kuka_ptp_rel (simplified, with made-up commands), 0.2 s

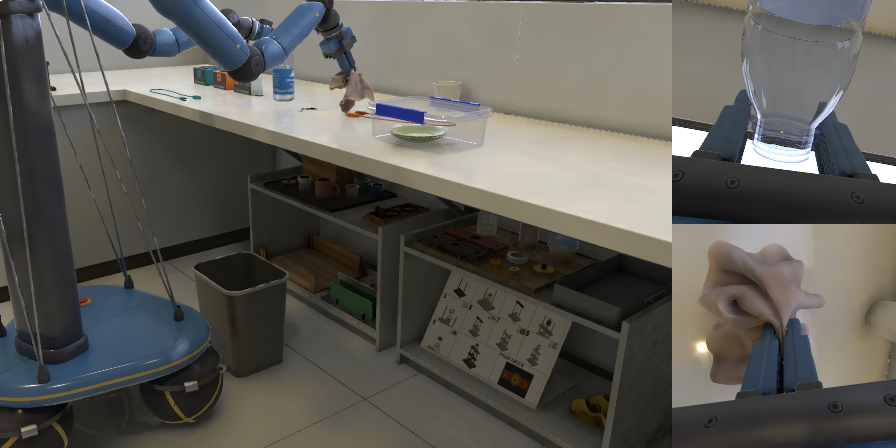R joints 10 42 81 -5 -94 99, 734 -347 877, 47 -17 -87, 81 -30 50, 8. L joints -14 50 56 19 -37 -19, 866 -30 936, 84 -42 -34, 44 90 0, 55. Torso joints 508. Base. Camera -976 -1330 1091, 81 49 -33, 52 -86 0

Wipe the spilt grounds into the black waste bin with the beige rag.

R: GRIP(4.1)
L: GRIP(51.8)
